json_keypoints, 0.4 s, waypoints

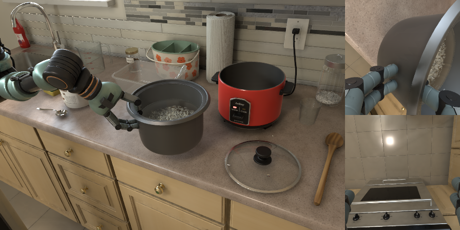R 657 -236 289, 0 0 -100, 0 100 0, 126, tips 0 -75 146, 12 74 147, -12 74 147. L 389 347 153, 37 48 -80, 48 64 60, 5, tips 0 8 145, 12 -14 148, -12 -14 147. Camera 816 -122 580, -45 69 -56, 87 49 -9
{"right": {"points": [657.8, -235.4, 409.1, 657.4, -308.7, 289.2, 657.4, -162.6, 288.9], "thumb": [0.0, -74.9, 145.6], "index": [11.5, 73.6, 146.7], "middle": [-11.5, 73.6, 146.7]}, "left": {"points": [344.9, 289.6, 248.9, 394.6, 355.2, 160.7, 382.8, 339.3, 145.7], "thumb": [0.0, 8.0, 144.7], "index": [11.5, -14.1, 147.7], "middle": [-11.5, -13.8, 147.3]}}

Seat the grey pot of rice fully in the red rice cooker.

{"right": {"points": [656.9, -236.5, 409.2, 656.8, -309.6, 289.2, 656.7, -163.5, 289.2]}, "left": {"points": [419.6, 352.1, 366.1, 484.7, 405.0, 279.7, 473.2, 394.7, 267.0], "thumb": [0.0, -22.3, 123.6], "index": [11.5, 17.2, 132.1], "middle": [-11.5, 16.3, 132.4]}}
